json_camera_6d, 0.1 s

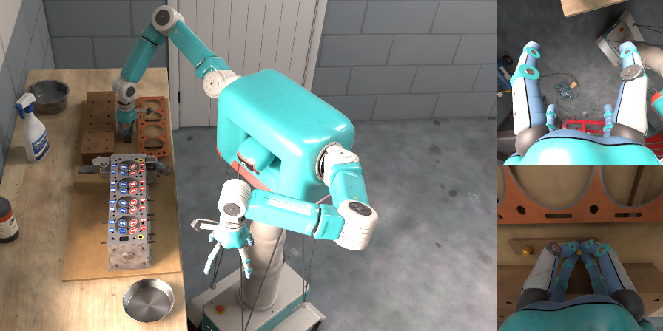R -473 -127 2156, -8 74 67, -60 50 -63, 7, tips 0 -11 124, 9 0 124, 0 10 124, -11 0 124. L -48 232 1412, -8 73 68, -66 -55 51, 126, tips 0 73 123, 73 0 123, 0 -73 123, -73 0 123. Base. Camera 1441, 8 -73 -68
{"right": {"position": [-0.473, -0.127, 2.156], "rotation": [0.797, 0.451, -0.402, -0.598, 0.499, -0.627], "gripper": 0.007, "thumb": [0.000, -0.011, 0.124], "index": [0.009, 0.000, 0.124], "middle": [0.000, 0.010, 0.124], "ring": [-0.011, 0.000, 0.124]}, "left": {"position": [-0.048, 0.232, 1.412], "rotation": [-0.746, 0.410, -0.524, -0.662, -0.546, 0.514], "gripper": 0.126, "thumb": [0.000, 0.073, 0.123], "index": [0.073, 0.000, 0.123], "middle": [0.000, -0.073, 0.123], "ring": [-0.073, 0.000, 0.123]}, "base": [0.000, 0.000, 0.000]}

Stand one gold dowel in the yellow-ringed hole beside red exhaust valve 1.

{"right": {"position": [-0.473, -0.127, 2.156], "rotation": [0.797, 0.450, -0.402, -0.598, 0.499, -0.627], "gripper": 0.000, "thumb": [0.000, -0.005, 0.120], "index": [-0.002, 0.000, 0.118], "middle": [0.000, 0.000, 0.118], "ring": [0.000, 0.000, 0.118]}, "left": {"position": [-0.048, 0.232, 1.412], "rotation": [-0.746, 0.410, -0.525, -0.662, -0.546, 0.514], "gripper": 0.126, "thumb": [0.000, 0.073, 0.123], "index": [0.073, 0.000, 0.123], "middle": [0.000, -0.073, 0.123], "ring": [-0.073, 0.000, 0.123]}, "base": [0.000, 0.000, 0.000]}
